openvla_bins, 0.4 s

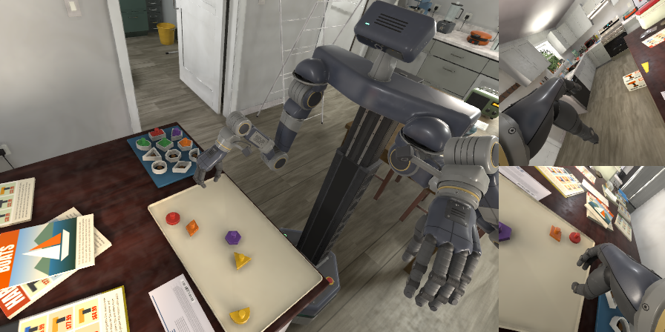R -145 55 1015, -12 75 65, -82 30 -49, 35, tips 15 22 125, 24 72 125, 6 72 125, -10 40 66, -21 39 59. L 269 178 468, -32 89 32, 41 -17 89, 96, tips 15 12 123, 21 -106 124, 4 -106 125, -13 -107 122, -28 -104 102. Base. Camera 821, 12 -73 -67

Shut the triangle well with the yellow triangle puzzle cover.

169 186 70 134 105 107 93 128 128 128 128 128 128 128 128 128 128 128 128 128 128 128 128 128 128 128 128 128 255 128 128 128 128 128 128 128 128 128 128 128 128 128 128 128 128 128 128
